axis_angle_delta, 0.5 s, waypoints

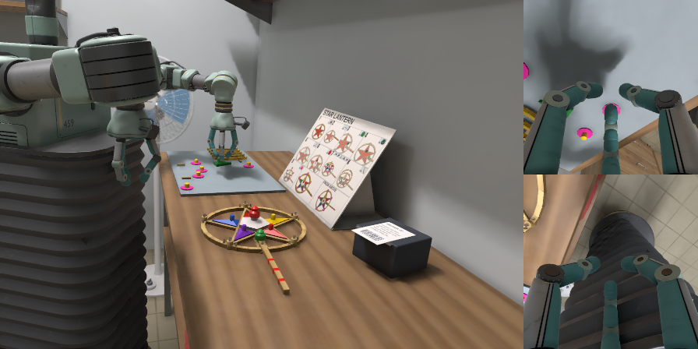R 267 -60 149, 0 0 -100, -89 -46 0, 31, tips 0 -24 147, 20 12 146, -21 12 146. L 318 468 86, 0 -1 -100, 23 -97 1, 25, tips 0 21 146, 18 -10 146, -18 -10 146. Base. Camera 698 -838 418, -17 94 -28, 98 19 6

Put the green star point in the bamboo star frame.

right position: 0.0 0.0 0.0; rotation: 0.99 0.13 0.05 0.1; index: 0.0 0.0 0.0; middle: 0.0 0.0 0.0
left position: -4.7 12.5 -1.5; rotation: 0.03 0.01 -1.00 7.3; gripper: 2.4; thumb: 0.0 -0.1 0.0; index: 0.0 0.0 0.0; middle: 0.1 0.0 0.0
base: 0.0 0.0 0.0
